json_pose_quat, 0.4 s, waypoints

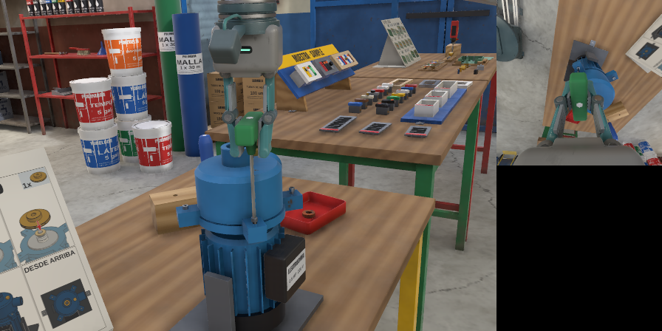R 765 222 304, 3 -1 -100, 94 33 3, 20. Base. Camera 490 680 451, 50 -81 -31, -86 -51 -5
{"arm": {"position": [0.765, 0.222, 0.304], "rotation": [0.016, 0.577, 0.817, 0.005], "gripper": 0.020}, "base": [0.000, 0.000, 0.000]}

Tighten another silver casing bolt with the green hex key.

{"arm": {"position": [0.765, 0.222, 0.303], "rotation": [0.014, 0.918, 0.397, -0.005], "gripper": 0.012}}
